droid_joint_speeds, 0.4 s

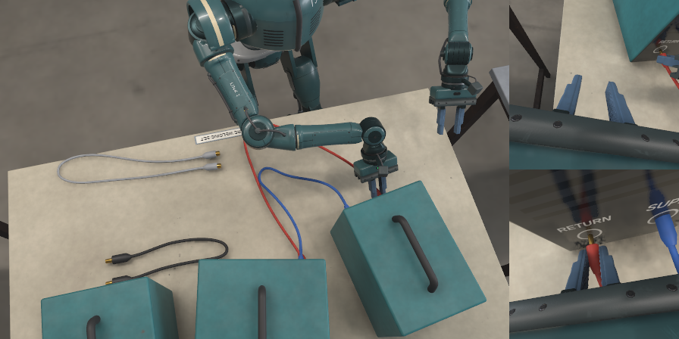R joints 72 1 -81 71 -147 81 76, 605 44 80, 62 -6 -78, -9 -100 0, 16. L joints 54 69 -51 113 -114 54 19, 543 284 173, 68 -28 -68, -39 -92 -1, 36. Torso joints 356. Base. Camera 820 -433 1323, -33 14 -93, 43 90 -2

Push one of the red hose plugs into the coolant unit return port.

[0.01, -0.02, 0.01, -0.10, 0.01, -0.05, -0.05, 1.00, 0.00, -0.01, 0.00, -0.01, 0.00, 0.00, 0.00, 0.67, 0.000, 0.000, 0.000, 0.000]
